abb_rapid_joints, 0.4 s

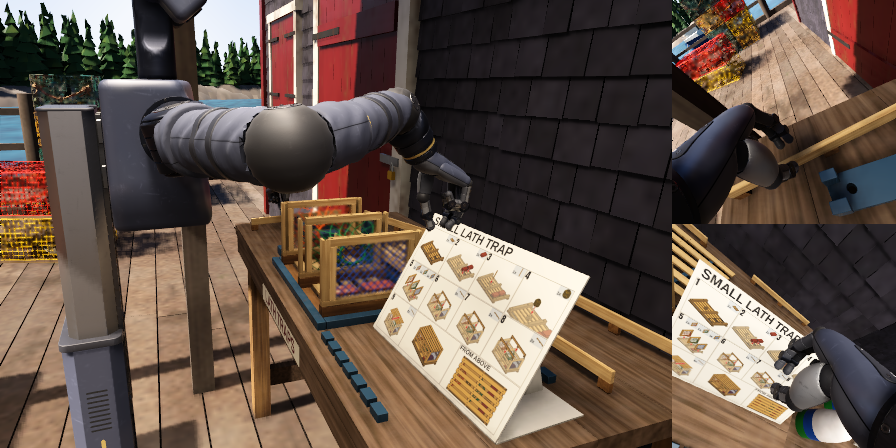R joints 107 79 -99 123 70 -68 48, 490 -329 312, 0 0 -100, 100 0 0, 18, tips 15 31 124, 23 63 125, 7 63 125, -10 40 66, -22 39 60. L joints 75 59 -119 38 68 -43 103, 520 769 76, 18 10 -98, 6 -99 -9, 24, tips 15 -27 125, 24 -66 125, 7 -66 126, -10 -40 66, -21 -39 59. Torso joints 818. Base. Camera -2 -1052 545, 36 89 -27, 93 -37 2
T_ROB_R: MoveAbsJ [106.9,79.0,-99.0,123.1,69.9,-68.4,48.4], vmax, fine, tool0;
T_ROB_R: g_MoveTo 17.5;
T_ROB_R: Set_thumb [14.6,30.6,124.3];
T_ROB_R: Set_index [23.2,62.8,125.0];
T_ROB_R: Set_middle [6.5,63.4,125.2];
T_ROB_R: Set_ring [-10.0,40.3,66.1];
T_ROB_R: Set_little [-21.6,38.7,59.9];
T_ROB_L: MoveAbsJ [75.1,59.4,-118.9,37.8,67.8,-43.3,103.4], vmax, fine, tool0;
T_ROB_L: g_MoveTo 24.0;
T_ROB_L: Set_thumb [14.6,-27.2,124.6];
T_ROB_L: Set_index [23.7,-66.4,125.4];
T_ROB_L: Set_middle [6.7,-66.1,125.7];
T_ROB_L: Set_ring [-9.8,-40.3,65.8];
T_ROB_L: Set_little [-21.5,-39.2,59.5];
Set_torso [818.3];
Set_base [0.0,0.0,0.0];

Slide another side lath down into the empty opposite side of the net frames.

T_ROB_R: MoveAbsJ [106.8,79.1,-99.0,123.2,70.0,-68.5,48.3], vmax, fine, tool0;
T_ROB_R: g_MoveTo 17.2;
T_ROB_R: Set_thumb [14.6,30.7,124.3];
T_ROB_R: Set_index [23.2,62.9,125.0];
T_ROB_R: Set_middle [6.6,63.5,125.1];
T_ROB_R: Set_ring [-10.0,40.4,65.4];
T_ROB_R: Set_little [-21.3,38.6,60.0];
T_ROB_L: MoveAbsJ [74.6,58.8,-118.8,36.7,67.9,-43.3,103.6], vmax, fine, tool0;
T_ROB_L: g_MoveTo 24.1;
T_ROB_L: Set_thumb [14.7,-27.1,124.6];
T_ROB_L: Set_index [23.7,-65.8,125.4];
T_ROB_L: Set_ring [-9.8,-40.4,65.5];
T_ROB_L: Set_little [-21.1,-39.1,59.4];
Set_base [-0.1,0.0,0.0];
